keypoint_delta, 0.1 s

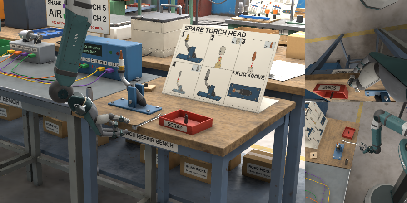R -87 570 1530, 99 8 11, -11 95 28, 14, tips 15 27 125, 15 67 125, 6 43 74. Base. Camera 582, 0 30 95, 100 -1 0

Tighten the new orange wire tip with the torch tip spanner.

R511518484495486528500480517t500500500i500500500m500500500 B500500500
